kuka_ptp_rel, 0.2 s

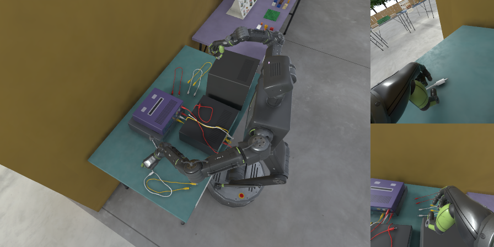R joints 94 94 -61 132 84 -81 78, 380 -338 414, 21 37 -91, 87 -50 -1, 11, tips 17 29 106, 17 66 108, 6 44 74, -10 40 66, -21 39 59. L joints 73 34 -109 69 40 -57 127, 623 299 29, 23 -15 -96, -52 -85 1, 11, tips 17 -29 106, 18 -65 108, 6 -43 74, -10 -40 66, -22 -39 59. Torso joints 453. Base. Camera 246 725 1391, 15 -49 -86, -96 -28 0

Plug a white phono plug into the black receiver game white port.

R: PTP_REL {A1 -0.03, A2 -0.04, A3 -0.02, A4 -0.05, A5 -0.03, A6 0.01, A7 -0.01}
R: GRIP(11.0)
L: PTP_REL {A1 -1.33, A2 -3.21, A3 0.78, A4 -6.85, A5 1.47, A6 2.59, A7 -2.74}
L: GRIP(10.5)
